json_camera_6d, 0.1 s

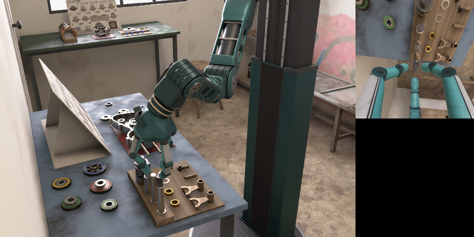R -49 123 893, 3 90 43, 100 -3 1, 33, tips 0 -25 152, 21 12 152, -21 12 152. Base. Camera 1451, -3 -90 -43
{"arm": {"position": [-0.049, 0.123, 0.893], "rotation": [-0.020, -0.427, 0.904, 0.999, -0.032, 0.007], "gripper": 0.033, "thumb": [0.000, -0.025, 0.152], "index": [0.021, 0.012, 0.152], "middle": [-0.021, 0.012, 0.152]}, "base": [0.000, 0.000, 0.000]}

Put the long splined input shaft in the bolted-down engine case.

{"arm": {"position": [-0.047, 0.140, 0.902], "rotation": [-0.020, -0.428, 0.904, 0.999, -0.033, 0.007], "gripper": 0.033, "thumb": [0.000, -0.025, 0.152], "index": [0.022, 0.012, 0.152], "middle": [-0.022, 0.012, 0.152]}, "base": [0.000, 0.000, 0.000]}
